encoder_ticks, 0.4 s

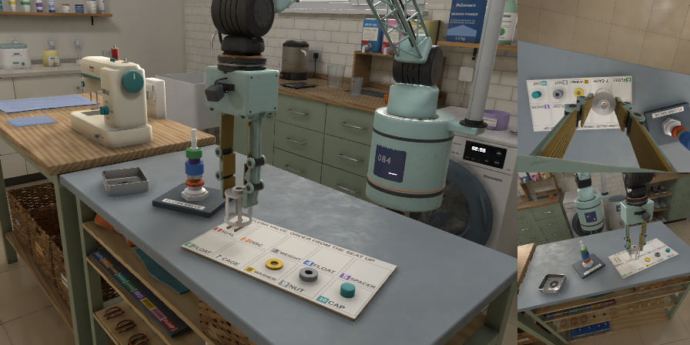R joints -11 54 64 0 61 8, 1004 198 145, 2 0 -100, 5 -100 0, 54. Torso joints 147. Camera 1529 843 477, -63 -70 -33, -75 66 3
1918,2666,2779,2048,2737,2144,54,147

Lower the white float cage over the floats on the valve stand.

1968,2603,2825,2048,2762,2093,48,147
